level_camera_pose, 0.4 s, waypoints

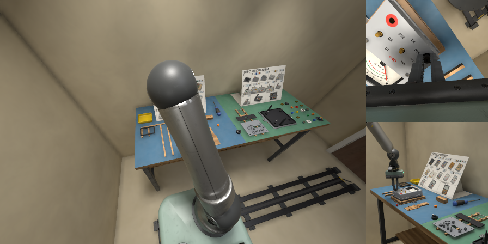R 27 652 422, 0 100 0, -37 0 -93, 11. Base. Head -14 48. Camera 728, 0 75 66, 100 0 0
R507663355500600500463500407011 B500500500 E500500

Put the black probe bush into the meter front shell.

R507665355500600500464500407000
